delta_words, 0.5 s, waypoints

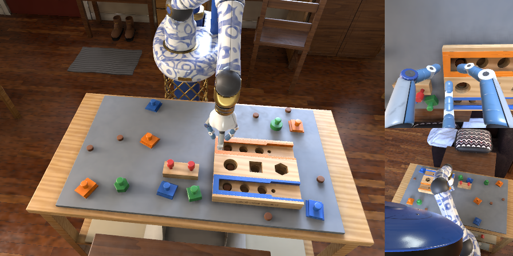R 101 753 598, 0 100 0, 81 0 -59, 38, tips 0 -27 147, 23 14 146, -23 14 146. Base. Camera 843, 0 76 65, 100 -1 0

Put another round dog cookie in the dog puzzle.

R left 192 down 1 away 6 cw 2t500500500i500500500m500500500 B500500500
